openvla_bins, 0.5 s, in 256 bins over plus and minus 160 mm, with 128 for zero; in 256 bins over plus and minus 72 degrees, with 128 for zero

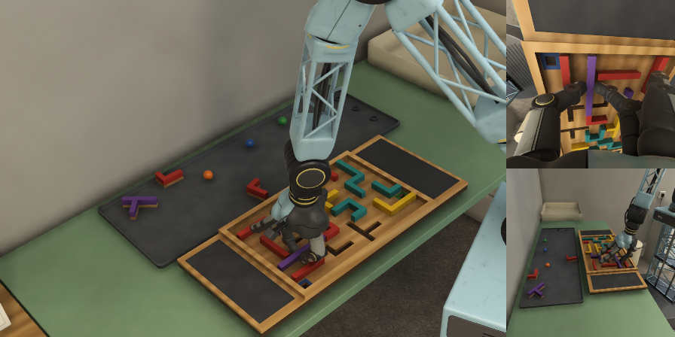R 98 175 1664, -1 67 74, -66 -56 50, 8, tips 0 -18 176, 30 108 170, 0 14 179, -30 110 169. Base. Camera 1231, -7 -79 -61

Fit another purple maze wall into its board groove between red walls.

127 128 131 117 132 124 0 128 126 129 128 126 130 128 132 130 128 128 129 128 128 128
